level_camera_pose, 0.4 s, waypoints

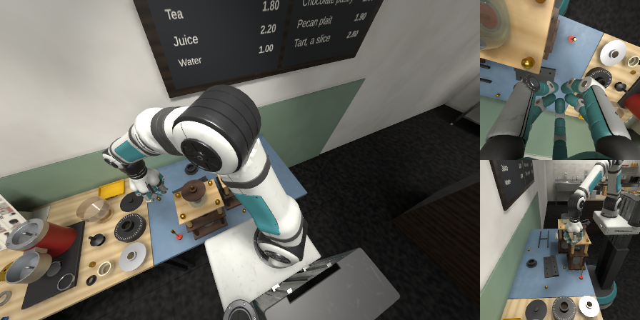R -350 616 308, 0 100 0, -98 0 20, 17, tips 0 -18 144, 16 -5 143, 10 13 143, -9 12 143, -15 -5 143. Base. Head -25 52. Camera 972, 0 79 62, 100 0 0
R413654327500600500402500520017t500500500i500500500m500500500r500500500l500500500 B500500500 E500500

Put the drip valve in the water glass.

R408676308500600500400500508029t500495503i506498504m504505504r496506504l494498504
